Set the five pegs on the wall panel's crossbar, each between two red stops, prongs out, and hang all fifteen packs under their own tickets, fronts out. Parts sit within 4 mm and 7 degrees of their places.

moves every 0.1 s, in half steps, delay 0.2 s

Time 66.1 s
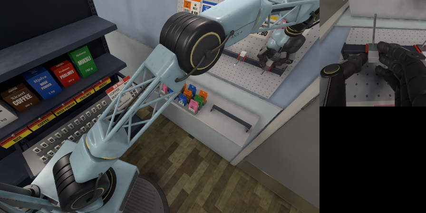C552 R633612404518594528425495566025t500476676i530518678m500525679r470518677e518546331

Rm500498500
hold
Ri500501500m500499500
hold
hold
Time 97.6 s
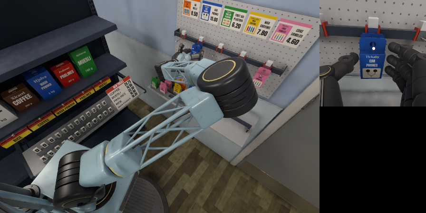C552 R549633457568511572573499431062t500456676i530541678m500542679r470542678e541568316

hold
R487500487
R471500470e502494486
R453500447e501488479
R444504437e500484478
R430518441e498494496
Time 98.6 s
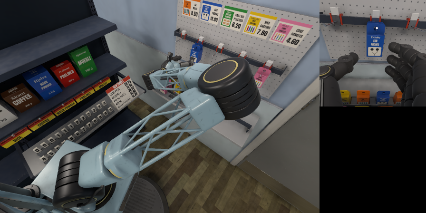C552 R532638443568511573573499432063t500456676i530541678m500542679r470542678e541566313

R415582482e499568574
R415582482499500503500
R417584486499500503500
R421588490499498503500
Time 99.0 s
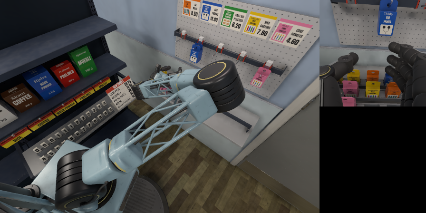C552 R515653439567513573574499433063t500456676i530541678m500542679r470542678e541576326

R429592493
R440598501
R448604508e477602570
R460602513e473596563
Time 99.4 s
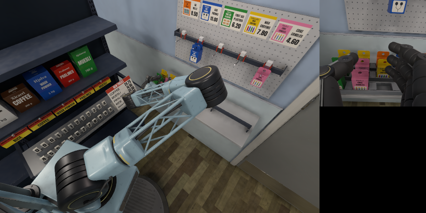C552 R500671437566514574574500433063t500456676i530541678m500542679r470542678e538592342

R472596516e474584551
R480572514e479560535
R487550509
R496524504
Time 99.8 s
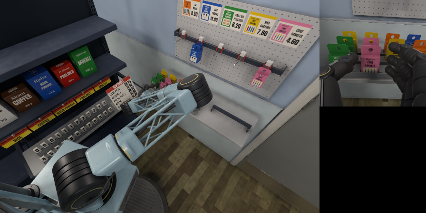C552 R492691440566513574574500433063t500456676i530541678m500542679r470542678e533611355

hold
R500500500
hold
hold
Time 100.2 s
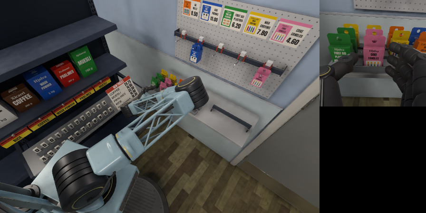C552 R491696441566514574574500433063t500456676i530541678m500542679r470542678e531617358

R511504508
R521508516
R526508521
R524506521
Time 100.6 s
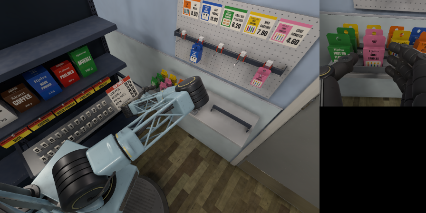C552 R492696442566514574574500433063t500456676i530541678m500542679r470542678e531616358

R521502521
R515500517498500501500
R509500509
hold
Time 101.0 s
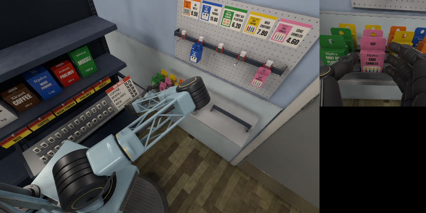C552 R497697446566514574574500433063t500456676i530541678m500542679r470542678e532616357

hold
Rt500502500i500498500m500498500r500498500
R498498501t500505500i500495500m500494500r500495500
R501498502
Rt500501500i500499500m500499500r500499500
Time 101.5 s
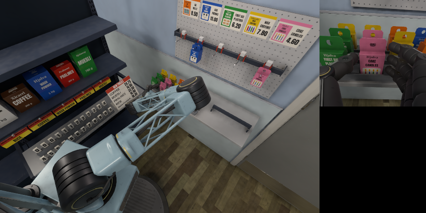C552 R498697447566514573574500433062t500456676i530541678m500542679r470541678e532615356

R500500500t500505499i500497499m500498499r500498499
Rt500508498i500496499m500496499r500496499
Rt500509498i500495499m500495499r500495499
hold
Ri500495500
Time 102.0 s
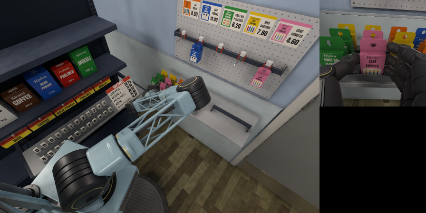C552 R498697447566514573574500433053t500461676i530537678m500537678r470538678e532615356

Rm500496499
hold
Rt500506499i500496499
R500490500i500497499
R500470500t500505499m500497500r500497500
R499446498
R498426496
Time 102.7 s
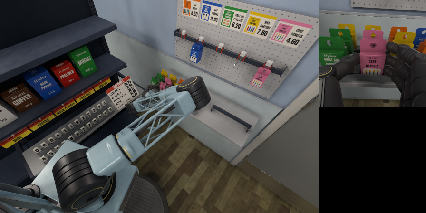C552 R498697447566514573574500433051t500462675i530536678m500537678r470537678e532615356

R507414487
R523406475e525426447
R547412461
R573432450
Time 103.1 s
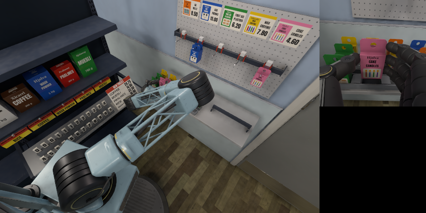C552 R498683446566515573574500433052t500462675i530536678m500537678r470537678e534604352

R591448445t500504500
R597460443i500498500
R598462442
R600464441r500498500e530442382
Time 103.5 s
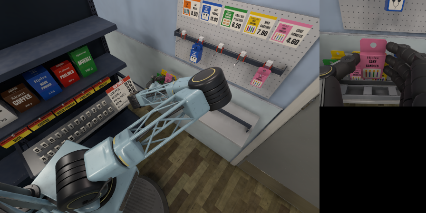C552 R511669437566515573574500433052t500462675i530536678m500537678r470537678e541589335

R600462441m500498499
R601462438t500504499
R597462440502500499500
R597462440t500503500m500499500
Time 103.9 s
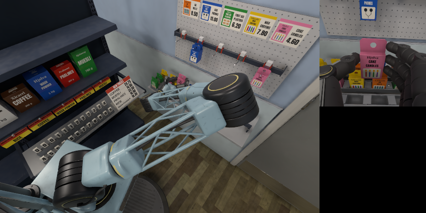C552 R530662425566515573574500433052t500461676i530536678m500537678r470537678e547577312

R600464441e494450385
R600462441m500498500e487452386
R599462439t500504499e481456391
R598462442i500499500r500499500e478458397
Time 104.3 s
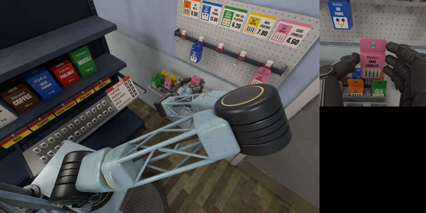C552 R550654412566514574574500433053t500461676i530536678m500537678r470537678e546565289

R598462442t500503499m500499500
R600462441
R599464439
R599462439
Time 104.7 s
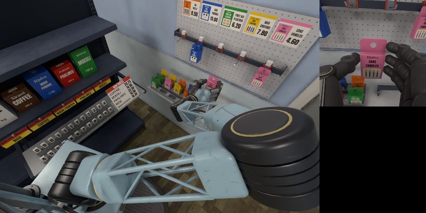C552 R570647400566514573574500433052t500461676i530536678m500537678r470537678e541557268

R597462440i500498499m500498499r500498499
R597462440t500504499
R595464448i500497499r500497499
R588468461t500505499m500497500
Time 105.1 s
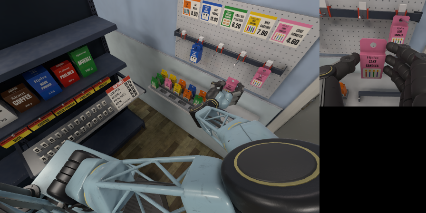C552 R589639388566514573574500433053t500461676i530536678m500537678r470537678e535552252

R570478483t500506499i500497500r500496500
R550486506t500507499i500496500m500496500
R529492517
R513496512t500506499i500497499m500497499r500497499
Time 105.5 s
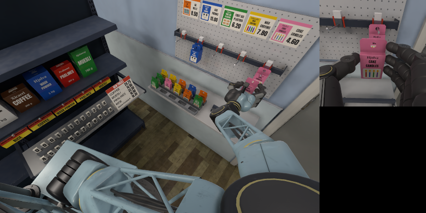C552 R607633380566514574574500433052t500461676i530536678m500537678r470537678e533552242

Rt500504499i500498499
Rt500503500i500499500m500498500r500498500
Rr500498500
Rm500498500
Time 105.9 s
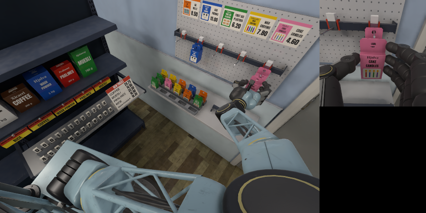C552 R611632381566514573574500433052t500461676i530536678m500537678r470537678e534553244

Rt500504499
R505496506
R514492515502502499500t500503499m500498499
R521490521501502497500
R521492521501502497500t500502500m500499500r500498500
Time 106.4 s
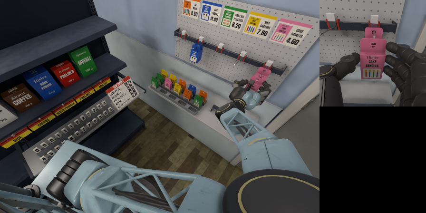C552 R611632382566514573574500433052t500461676i530536678m500537678r470537678e534553244

R521496519t500503500m500498500
R517504521t500504499r500498499
R521506525t500505499
R527504531
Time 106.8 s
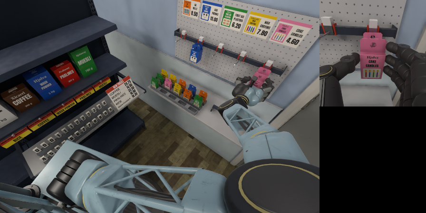C552 R615630386567513573573500432053t500461676i530536678m500537678r470537678e536554248

R525504532t500504500
R518508522
R510508511t500502500i500499500m500499500r500499500
R504504503t500500499i500501500m500499500r500500501
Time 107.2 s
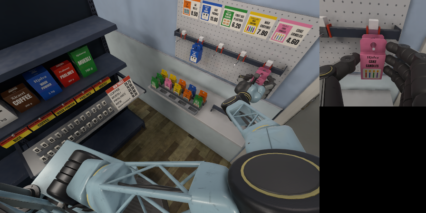C552 R620632392567513573573500432052t500461676i530536678m500537678r470537678e539557253

Rt500499500m500501500r500501500
R500502500m500501500
Rt500499500i500501500m500502500r500501500
Rt500498500i500502500m500502500r500502500
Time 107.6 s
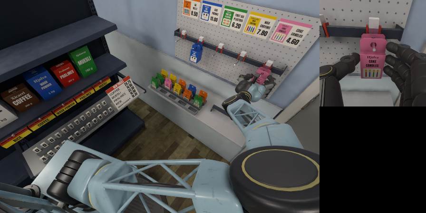C552 R622633393567513573573500432054t500460676i530536678m500537679r470538678e541559254

Rt500495500i500505500m500504500r500504500
Rt500496500m500504500
Ri500504500m500503500
Rt500499500
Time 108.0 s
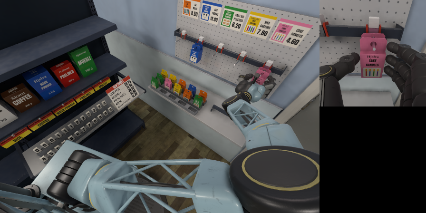C552 R622633393567513573573500432058t500458676i530538678m500540679r470539678e541559254

hold
hold
R486498485
R470498468
R453498445
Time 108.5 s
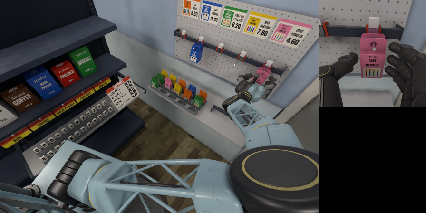C552 R622633393567513573573500432063t500456676i530542678m500542678r470542678e541559254

R438502439
R428508455
R420516484
R411526518e504498516
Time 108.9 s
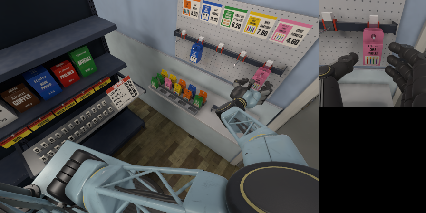C552 R611633382568513572573500432063t500456676i530542678m500542678r470542678e536555247

R401534539e515504539
R393536549
R393538554
R394538551
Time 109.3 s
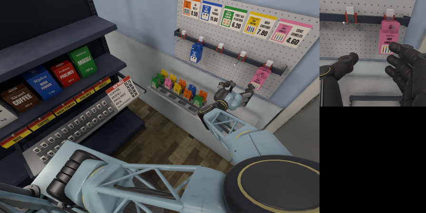C552 R593638386567513573573500432063t500456676i530542678m500542678r470542678e535553249

R395540550499498503500
R393540549
R394538551
R394536551
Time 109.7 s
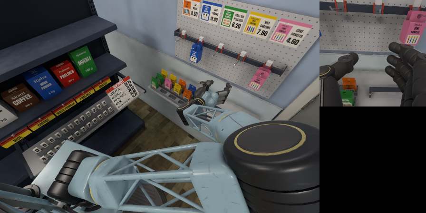C552 R572646397567513573574500432063t500456676i530542678m500542678r470542678e540556263

R394536551e524548597
R393536549e522554603
R393538549e519558609
R395538550e511558615
